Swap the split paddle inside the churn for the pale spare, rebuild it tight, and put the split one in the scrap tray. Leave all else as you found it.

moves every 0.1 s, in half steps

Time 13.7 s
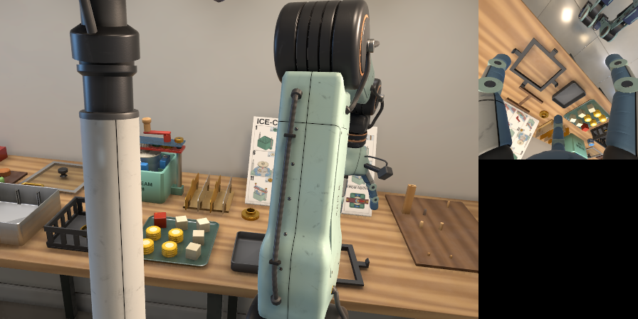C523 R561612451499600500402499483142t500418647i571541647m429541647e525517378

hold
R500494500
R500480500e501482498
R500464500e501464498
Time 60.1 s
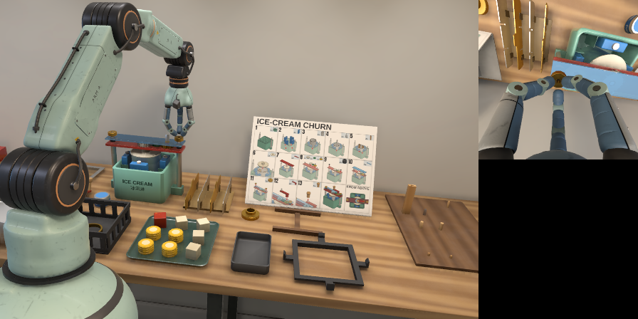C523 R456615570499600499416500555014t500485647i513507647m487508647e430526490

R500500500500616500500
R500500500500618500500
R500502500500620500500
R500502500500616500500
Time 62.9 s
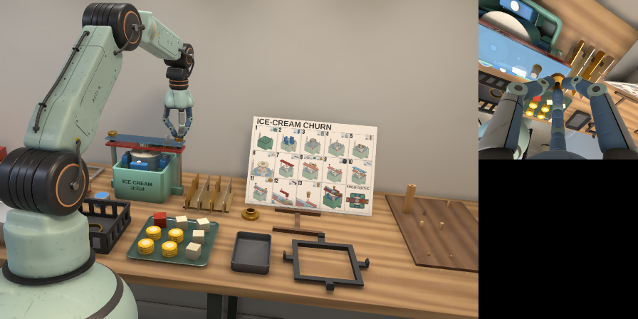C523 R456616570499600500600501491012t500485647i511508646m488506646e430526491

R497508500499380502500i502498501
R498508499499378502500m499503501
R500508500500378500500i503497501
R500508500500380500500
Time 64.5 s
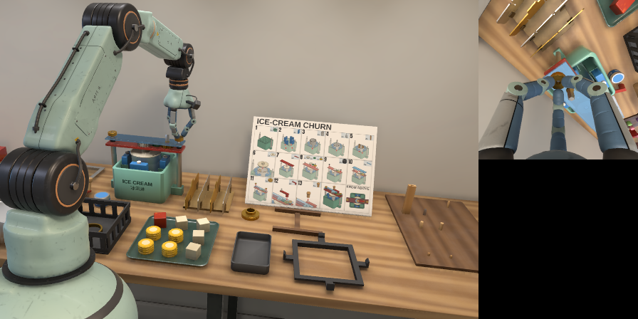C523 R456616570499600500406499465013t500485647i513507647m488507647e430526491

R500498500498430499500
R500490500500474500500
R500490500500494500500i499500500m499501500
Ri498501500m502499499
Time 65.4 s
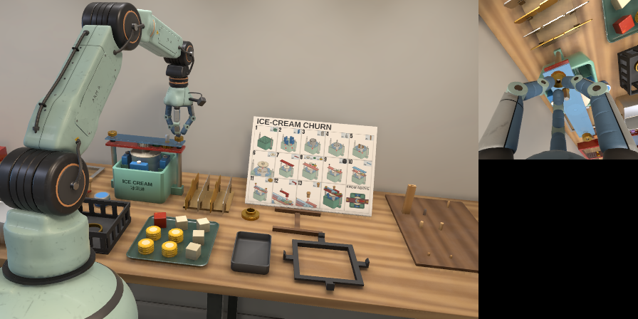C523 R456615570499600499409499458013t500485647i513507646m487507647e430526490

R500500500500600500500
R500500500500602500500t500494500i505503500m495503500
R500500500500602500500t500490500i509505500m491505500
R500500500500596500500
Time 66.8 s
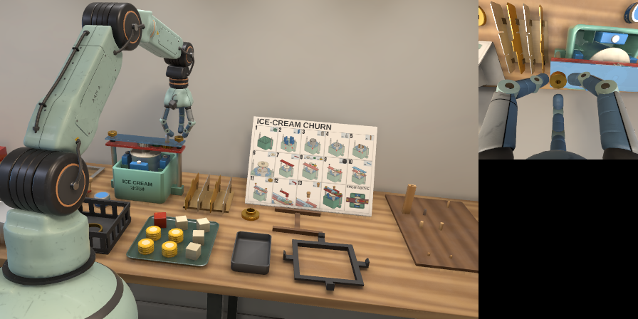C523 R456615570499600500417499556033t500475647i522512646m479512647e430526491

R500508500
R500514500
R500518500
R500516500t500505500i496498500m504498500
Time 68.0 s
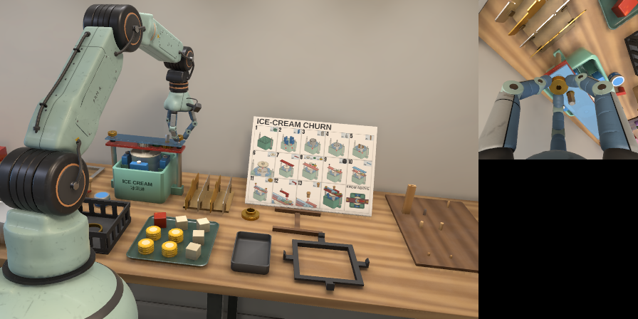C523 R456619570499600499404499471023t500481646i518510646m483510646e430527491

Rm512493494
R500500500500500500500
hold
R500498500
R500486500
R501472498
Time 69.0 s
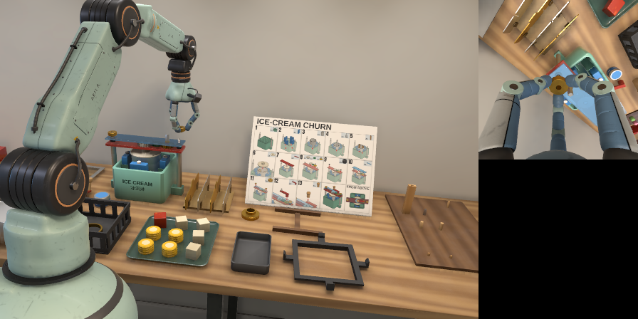C523 R459610566499600500401499485023t500481646i518510646m483510646e430523488

R544524458500558500500
R550536451500568500500
R553546445500574500500
R551548447500574500500
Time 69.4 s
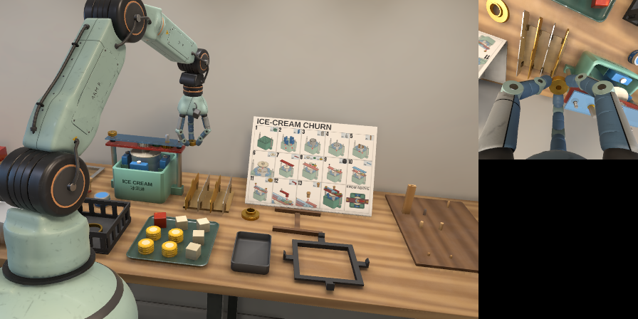C523 R469619555499600500407499537023t500481646i518510646m483510646e434521484

R554550446500574500500
R554550446500574500500
R551550447498574499500
R551548447498572499500
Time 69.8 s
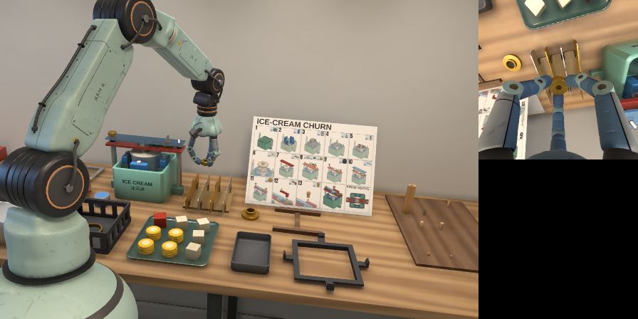C523 R481630543499600500441500581023t500481646i518510646m483510646e439521482

R551548447500572500500
R554550446500574500500
R554548446500574500500
R551548447500574500500
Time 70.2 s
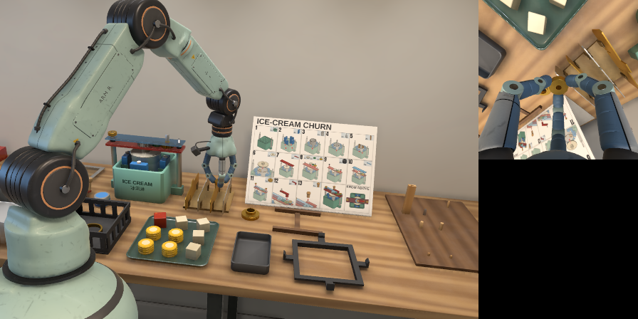C523 R493641531499600501494499600023t500481646i518510646m483510646e447523480

R551550447498572499500
R553554448498572499500
R549560452500568500500
R544568456500562500500
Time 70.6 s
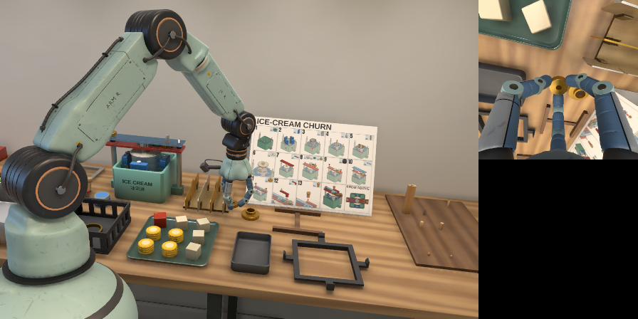C523 R504654520499600500546500589023t500481646i518510646m483510646e456528480

R532568466500544500500
R520566480500528500500
R511552491498514499500
R503534497500504497500t500507497i491494496m509495496
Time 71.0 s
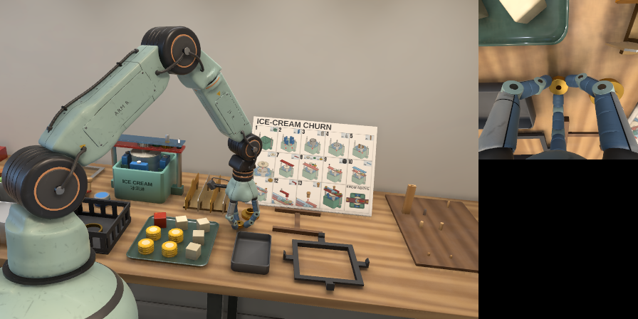C523 R508667516499600500562501578023t500481646i518510646m483510646e463536482

R500516500501500498500t500503499i497498499m503498499
R500506500t500499500i501501500m499501500
Rt500497500i503502500m497502500
Rt500495500i504502500m496502500
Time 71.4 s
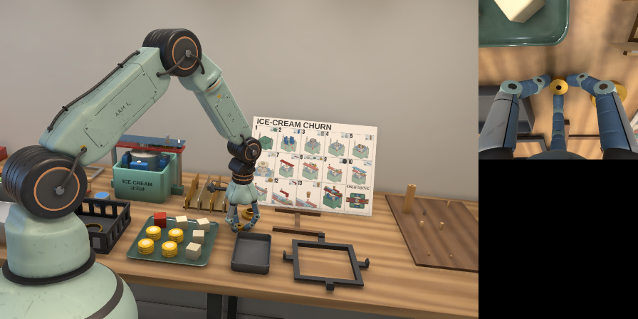C523 R508668516499600500562500579029t500478647i520512646m481511646e464537483

Rt500493500i505503500m495503500
Rt500495500i503502500
Rt500498500m498501500
hold
R500498500
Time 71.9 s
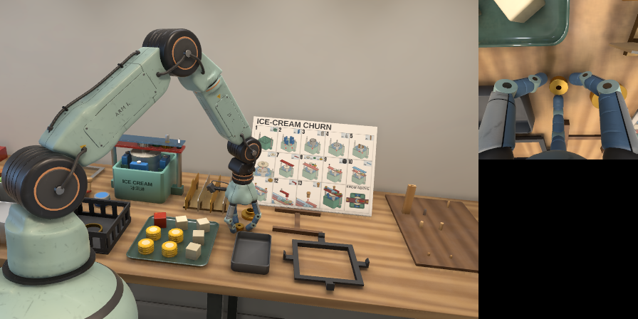C523 R508668516499600500562500579038t500473647i523514646m477514646e464537483

R500486500
R497470500
R493444502500504500500t500504499i496497499m504497499
R486422507500508500500t500502500i498499500m501499500
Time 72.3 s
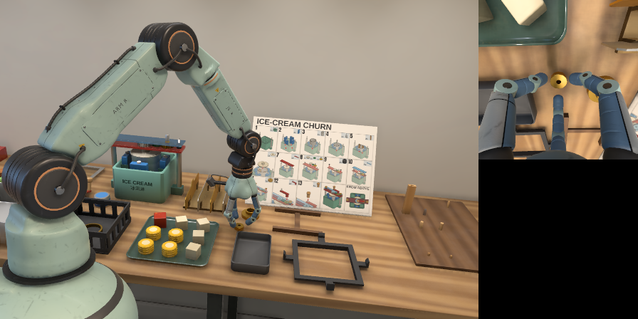C523 R507663516499600500562500578038t500473647i523514646m477513646e461533481

R469420518500518500500t500504499i496497499m505497499
R448430529500528500500t500499500i500500501m500500501
R429438539499540502500
R417444544499548502500t500499501
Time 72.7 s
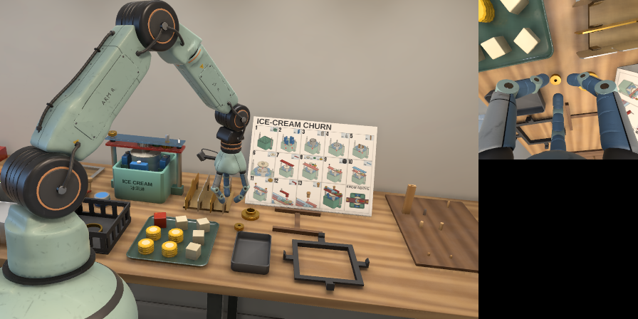C523 R497645522500600500577500563032t500475646i521512647m479512647e450523478

R413448549500550500500m499501500
R413448549500550500500
R411446548499550502500
R413448549502550501500
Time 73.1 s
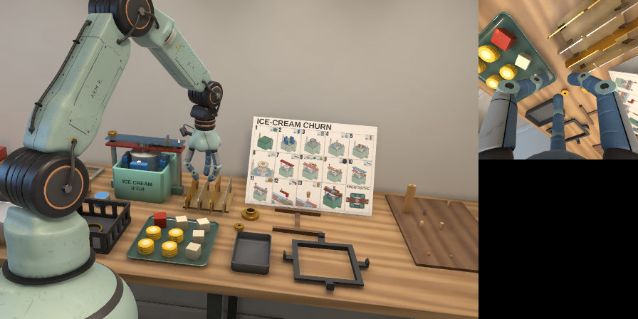C523 R480635532500600500594500534033t500475647i521512647m479512647e437516477

R413448549502550501500
R411448548499552502500
R411450548499552502500
R412454550502552501500
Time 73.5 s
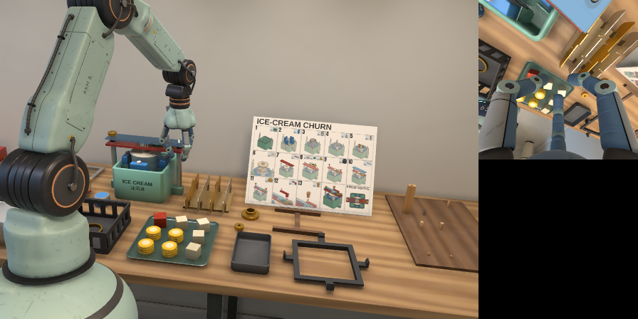C523 R460623542500600499600500497033t500475647i521512647m478513647e428513476

R410460552502552501500
R407466552502554501500
R405474552500556500500
R405480552500556500500
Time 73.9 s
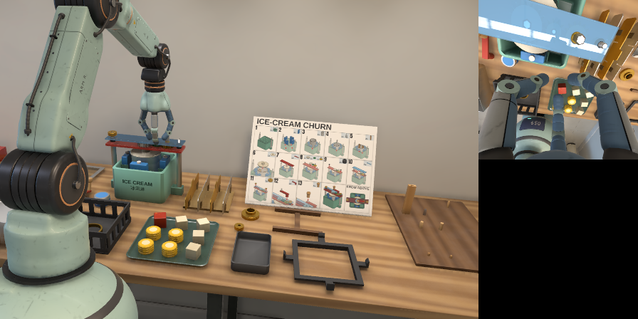C523 R438614555500600499588499453033t500475647i521512647m478513647e421514478

R403482554502556501500
R406484554502556501500
R405486552502556501500
R405486552500554503500
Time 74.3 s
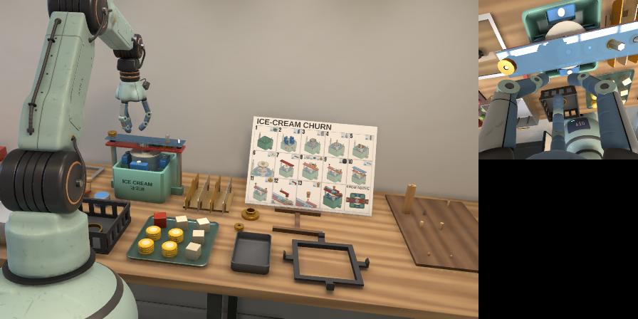C523 R416611567500600499561499421033t500475647i521512647m478513647e413519485

R414486547500550503500
R428490541502544501500
R450492528500530500500
R469494518500518500500
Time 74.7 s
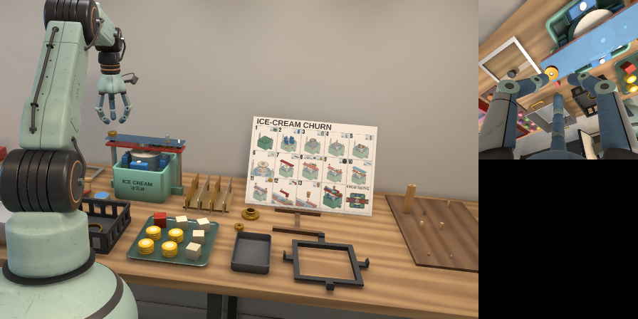C523 R400608576500600499534499406033t500475647i521512647m478513647e407525492

R487498510
R497500503502502501500
hold
R501500498
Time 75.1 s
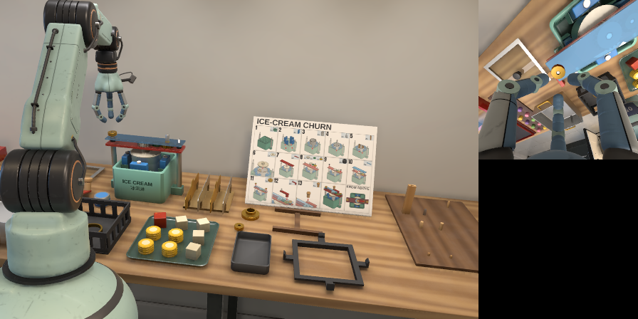C523 R399608577499600499530500405033t500475647i521512647m478513647e407526492

R501502498
R500512500
R500526500
R500540500
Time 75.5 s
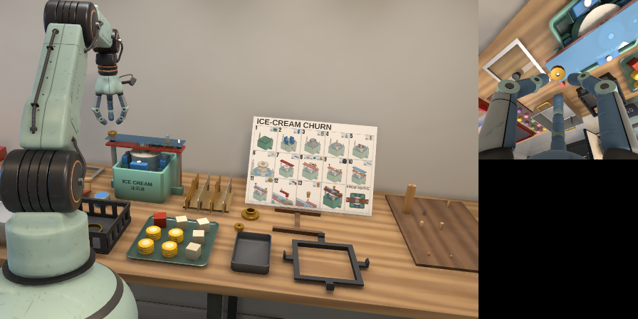C523 R399610577499600499530500405033t500475647i521512647m478513647e407526493

R502550501
R502544501
R500528500t500506500i495497500m504497500
R500514500
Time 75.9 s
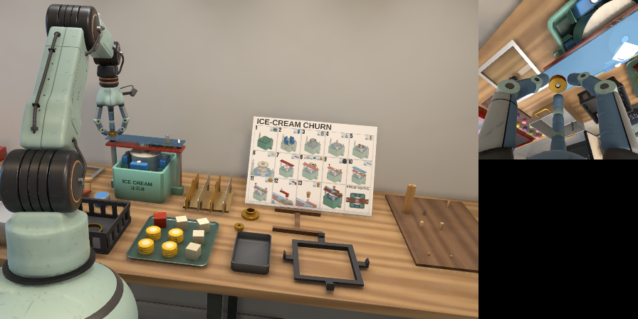C523 R399620577499600499530500405032t500477647i521512647m479512647e406529495

R500508500t500505500i495497500m504497500
Rt500503498i496498498m503498498
R500502500500494500500t500508496i489494494m510494495
R500502500500466500500t500514493i483490490m517491491
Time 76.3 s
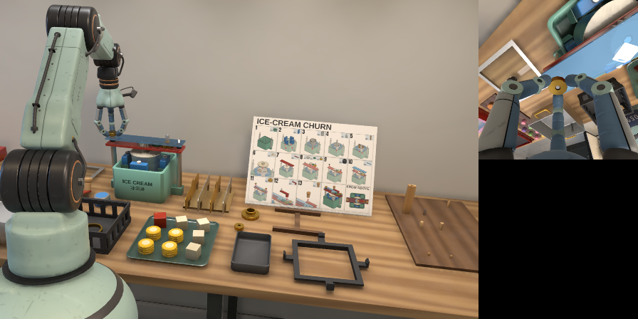C523 R399621577499600499532500405025t500480646i517510647m482510646e406529495

R500500500500434500500t500515493i482489489m518490490
R498500499500420500500
R498500499500420500500i484488490
R498498499500418500500
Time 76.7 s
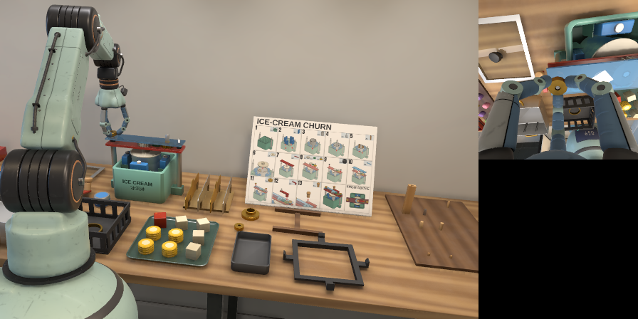C523 R399621577499600499577500436023t500480646i516510646m483510646e406529495

R500498500500422500500
R500500500500454500500
R498500499500484500500
hold
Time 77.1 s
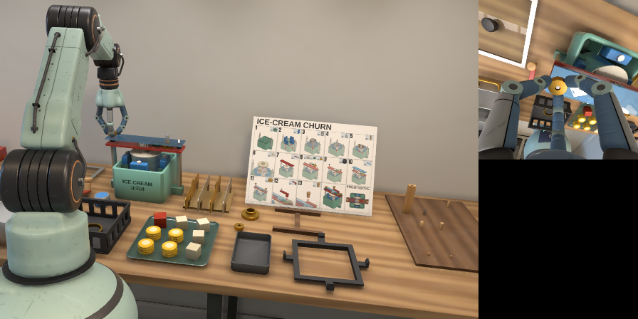C523 R399621577499600500595501468023t500480646i516510646m483510646e406529495

hold
R500500500500450500500t500513494i485489491m515491492
R500498500500400500500i486489492m513491493
R498498499500384500500t500512495i487490493m513492493
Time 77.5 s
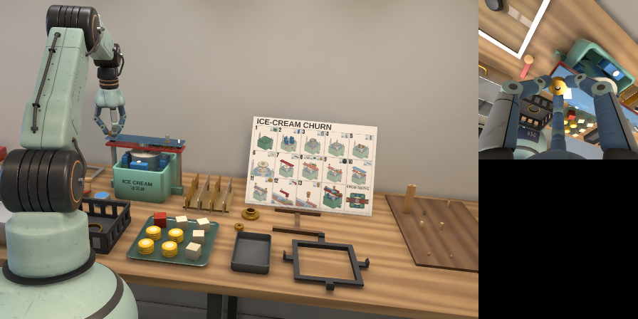C523 R399621577499600500600501494023t500480646i516510646m483510646e406529495

R498500499500384500500i488490493m512492494
R501500498500382500500t500511495
R501500498500382500500
R501500498500382500500
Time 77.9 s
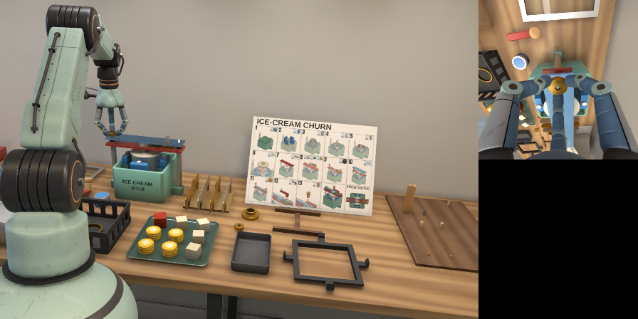C523 R399621577499600500559501580023t500480646i517510646m483510646e406529495

R501500498500382500500
R501500498498382499500
R501500498498384499500i488491493m511492494
R501500498500382500500
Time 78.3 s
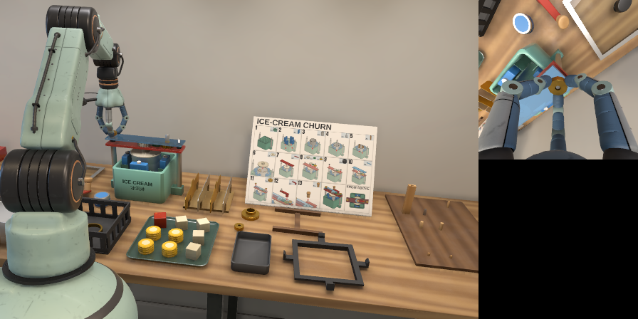C523 R399620577499600499474501597023t500480646i517510646m483510646e406529495

R501500498500384500500
R503500500500382500500
R502500501500384500500
R502500501500384500500
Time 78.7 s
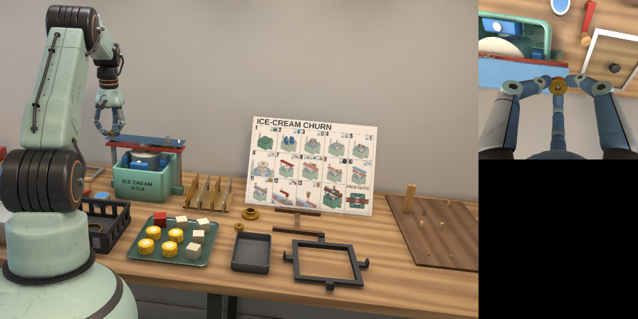C523 R399620577499600499409500541023t500481646i517510646m483510646e406529495

R502500501500382500500
R502500501500380500500
R502500501500384500500
R502500501500384500500
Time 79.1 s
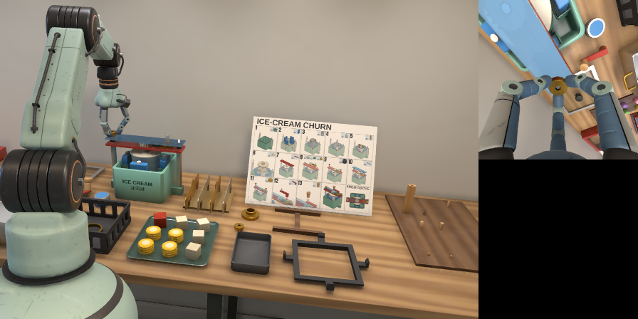C523 R399620577499600499411499455023t500481646i517510646m483510646e406529495

R500500500500382500500t500508497i491492495m508494496
R500500500502382501500t500503499i497497499m503498499
R500500500502388501500t500499500i501501500m499501500
R500500500500430500500t500497500i503502500m498502500
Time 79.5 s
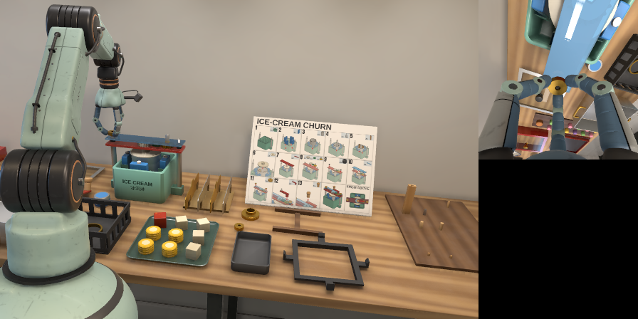C523 R399620577499600499477499403025t500479646i517511646m481510646e407529495

R499500502500484500500m498502500
R499500502500546500500
R500500500500596500500m499500500
R501500498500616500500t500499500i501500500
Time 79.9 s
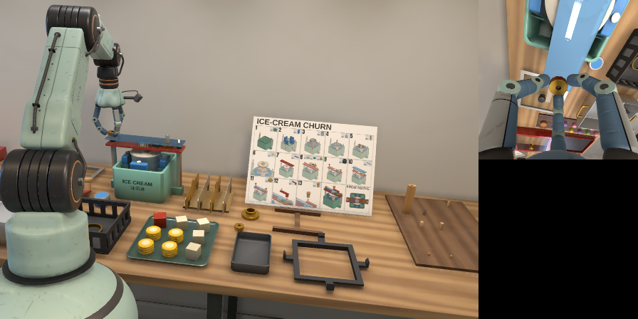C523 R399620577499600499452499412030t500477646i520512646m480512646e406529495

R500500500500618500500m499500500
R500500500500620500500t500498500i501500500
R500500500500618500500i501500500
R500500500500616500500m499501500
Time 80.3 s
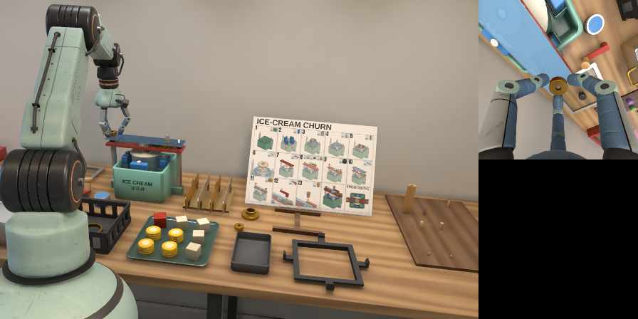C523 R399620577499600500401499483033t500475646i521512646m479512646e406529495

R500500500500618500500
R500500500500618500500
R500500500499618502500
R500500500499618502500
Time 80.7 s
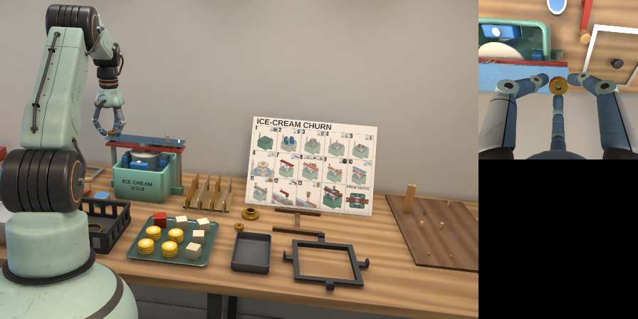C523 R399620577499600499425500566034t500475646i521512646m478513646e406529495

R500500500500620500500
R500500500500620500500
R500500500500618500500
R500500500500618500500
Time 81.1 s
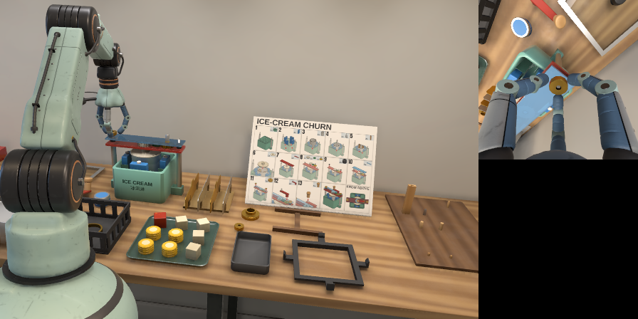C523 R399620577499600499505501600034t500475646i521512646m478513646e406529495

R500500500500618500500
R500500500500620500500
R500500500500620500500
R500500500500620500500
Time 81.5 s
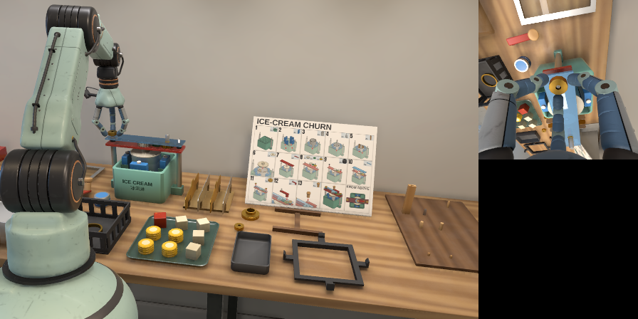C523 R399620577499600499582501558034t500475646i521512646m478513646e406529495

R500500500500618500500
R500500500500618500500
R500500500500618500500
R500500500500618500500
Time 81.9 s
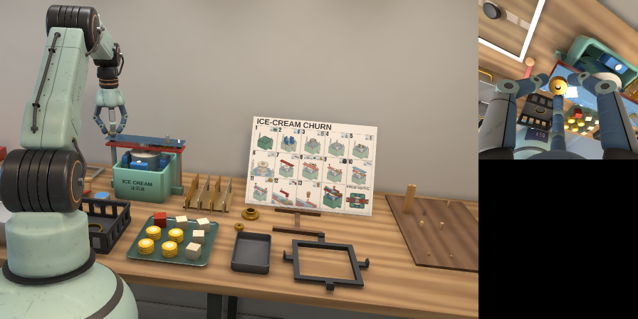C523 R399620577499600499599501483034t500475646i521512646m478513646e406529495

R500500500500620500500t500504500i496498500m504498500
R500500500500618500500
R500500500500610500500t500504500i496498500
R500500500500570500500t500504500i500500501m504498500
